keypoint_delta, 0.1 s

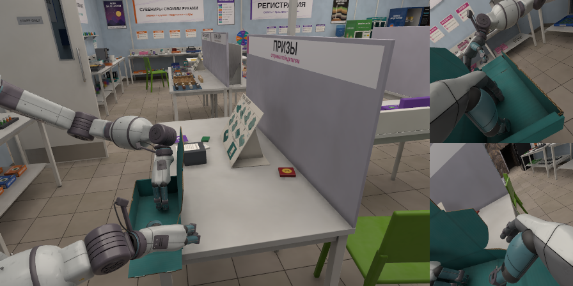R -143 548 649, -5 50 87, 98 17 -5, 86, tips 21 5 153, 30 111 155, 6 111 154. L -222 597 859, -2 100 0, -16 0 99, 48, tips 22 -23 153, 30 -91 154, 6 -91 154. Base. Camera 1400, -1 39 92, 100 3 0

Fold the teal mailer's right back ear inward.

R502502500495500501504501500t500500500i500500500m500500500 L500510501498500504500500495t498500500i499498501m500499501
